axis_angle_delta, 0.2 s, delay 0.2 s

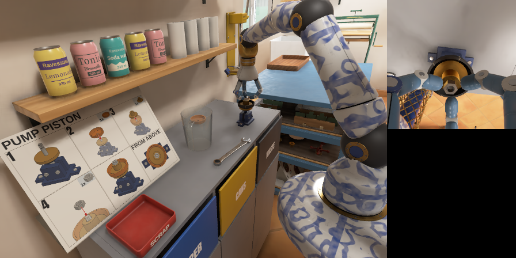R 521 -249 115, 1 0 -100, -32 -95 0, 28, tips 0 -22 132, 19 11 133, -19 11 133. Base. Camera 62 588 485, 61 -64 -48, -75 -66 -8

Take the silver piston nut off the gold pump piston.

position: 0.0 0.1 0.0; rotation: 0.01 -0.01 -1.00 50.5; gripper: 2.1; thumb: 0.0 0.5 0.0; index: -0.4 -0.3 0.0; middle: 0.4 -0.3 0.0
base: 0.0 0.0 0.0
